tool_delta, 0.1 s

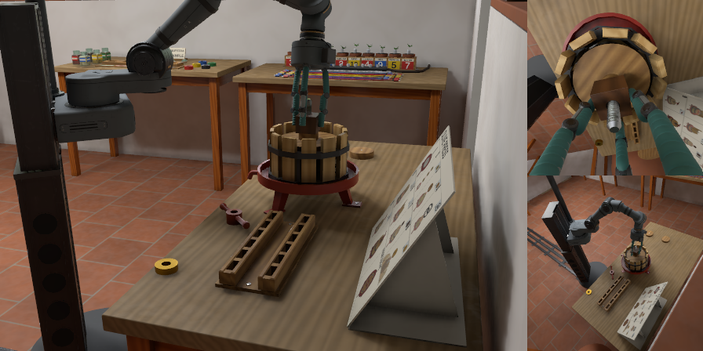R 104 329 1397, -8 97 -24, 97 13 19, 63. Base. Camera 556, -1 32 95, 100 2 0

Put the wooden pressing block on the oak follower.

R500500500500500500514 B500500500
